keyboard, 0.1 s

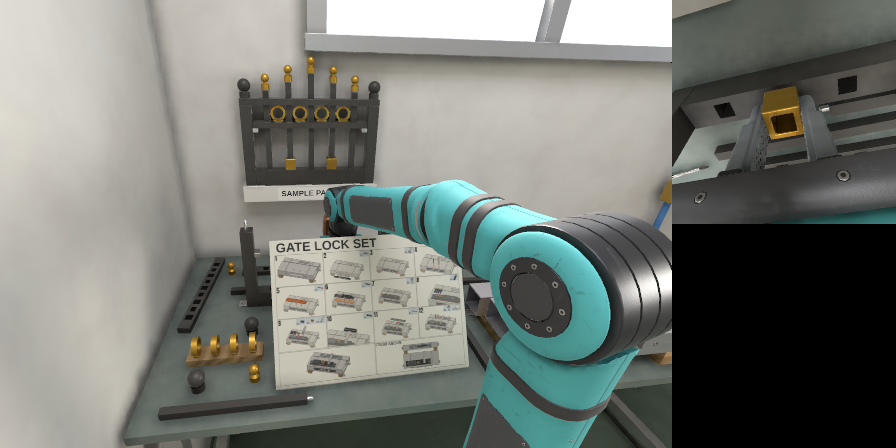R 26 539 776, -1 99 11, -99 0 -14, 28. Base. Camera 615, 1 44 90, 100 -3 0

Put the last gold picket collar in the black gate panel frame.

> f1 x28
